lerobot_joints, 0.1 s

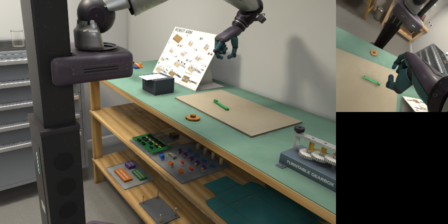R joints 22 68 41 49 -26 108 -157, 578 -57 1057, -1 0 -100, -97 23 1, 9, tips 17 29 106, 18 65 108, 7 43 74, -10 40 66, -21 39 59. Torso joints 816. Base. Camera -328 -950 1301, 54 76 -36, 82 -57 4
{"j1.pos": 22.3, "j2.pos": 67.8, "j3.pos": 41.4, "j4.pos": 49.5, "j5.pos": -25.6, "j6.pos": 108.4, "j7.pos": -157.3, "grip.pos": 10, "thumb_x.pos": 17.4, "thumb_y.pos": 29.5, "thumb_z.pos": 106.4, "index_x.pos": 17.6, "index_y.pos": 64.7, "index_z.pos": 108.0, "middle_x.pos": 6.6, "middle_y.pos": 43.2, "middle_z.pos": 74.4, "ring_x.pos": -9.9, "ring_y.pos": 40.4, "ring_z.pos": 65.9, "little_x.pos": -21.4, "little_y.pos": 38.6, "little_z.pos": 59.1, "t1.pos": 816.0, "forward.pos": 0.0, "left.pos": 0.0, "turn_left.pos": 0.0}

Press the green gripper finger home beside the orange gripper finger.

{"j1.pos": 24.0, "j2.pos": 68.3, "j3.pos": 43.1, "j4.pos": 48.8, "j5.pos": -27.2, "j6.pos": 108.6, "j7.pos": -157.2, "grip.pos": 10, "thumb_x.pos": 17.3, "thumb_y.pos": 29.5, "thumb_z.pos": 106.8, "index_x.pos": 17.6, "index_y.pos": 64.6, "index_z.pos": 108.0, "middle_x.pos": 6.6, "middle_y.pos": 43.3, "middle_z.pos": 74.6, "ring_x.pos": -10.0, "ring_y.pos": 40.4, "ring_z.pos": 65.3, "little_x.pos": -20.7, "little_y.pos": 38.8, "little_z.pos": 58.5, "t1.pos": 816.3, "forward.pos": 0.0, "left.pos": 0.1, "turn_left.pos": 0.0}
